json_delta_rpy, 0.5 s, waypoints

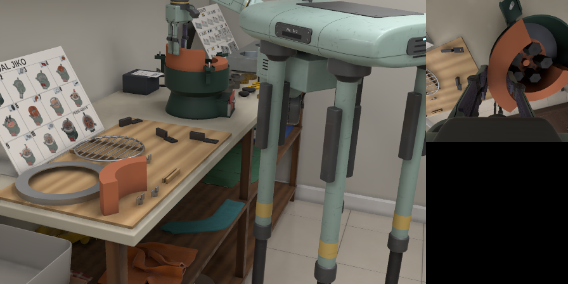R 710 62 244, 1 0 -100, 26 -97 0, 36. Base. Camera -934 1023 606, 78 -53 -35, -55 -83 3

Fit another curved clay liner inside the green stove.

{"arm": {"position": {"x": -0.1, "y": -0.6, "z": -28.8}, "rotation": {"roll": -0.2, "pitch": 0.5, "yaw": 0.0}, "grip": 0.20}, "base": {"forward": -0.1, "left": -0.1, "turn_left": 0.0}}
